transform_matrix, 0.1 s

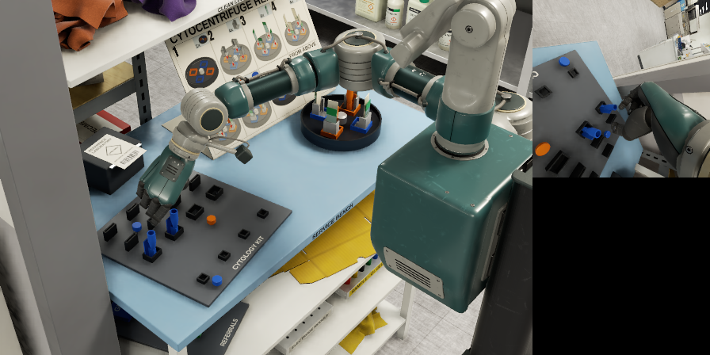R 553 161 112, 39 4 -92, -33 94 -10, 17, tips 15 25 124, 15 70 126, 6 43 74, -10 40 66, -21 39 59. Base. Camera -343 834 1113, 52 -56 -64, -74 -68 0
matrix: -0.859 -0.330 0.391 0.553 -0.344 0.938 0.035 0.161 -0.378 -0.104 -0.920 0.112; gripper: 0.017; thumb: 0.015 0.025 0.124; index: 0.015 0.070 0.126; middle: 0.006 0.043 0.074; ring: -0.010 0.040 0.066; little: -0.021 0.039 0.059
base: 0.000 0.000 0.000

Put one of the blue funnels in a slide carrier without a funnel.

matrix: -0.828 -0.402 0.391 0.551 -0.413 0.909 0.060 0.190 -0.380 -0.111 -0.918 0.100; index: 0.015 0.069 0.126; little: -0.021 0.039 0.060
